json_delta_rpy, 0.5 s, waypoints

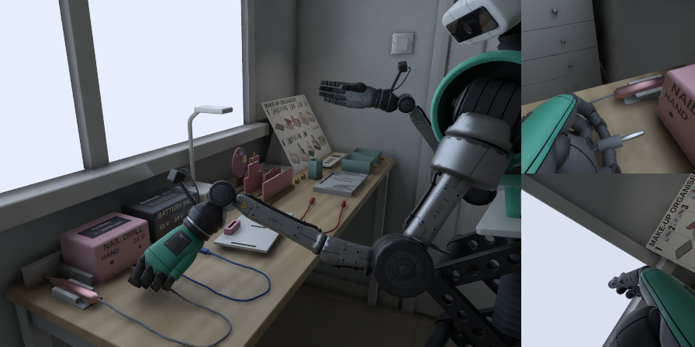R 534 -78 344, 48 86 17, 87 -48 1, 96, tips 15 -12 123, 21 106 124, 4 106 125, -13 107 122, -28 104 102. L 533 600 15, 52 10 -85, 19 -98 1, 2, tips 17 -34 106, 19 -57 107, 6 -44 65, -10 -41 58, -21 -40 52. Base. Camera -33 933 417, 62 -73 -29, -77 -64 -1

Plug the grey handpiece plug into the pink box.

{"right": {"position": {"x": -0.1, "y": -0.1, "z": 0.0}}, "left": {"position": {"x": 14.3, "y": 11.7, "z": 9.1}, "rotation": {"roll": -0.1, "pitch": 0.2, "yaw": 2.7}, "grip": 0.00, "thumb": {"thumb_x": 3.2, "thumb_y": -23.9, "thumb_z": -16.0}, "index": {"index_x": 5.5, "index_y": 22.3, "index_z": -16.7}, "middle": {"middle_x": 0.0, "middle_y": -0.5, "middle_z": -1.6}, "ring": {"ring_x": -1.0, "ring_y": -1.6, "ring_z": -2.2}, "little": {"little_x": -0.1, "little_y": -1.2, "little_z": -1.2}}}
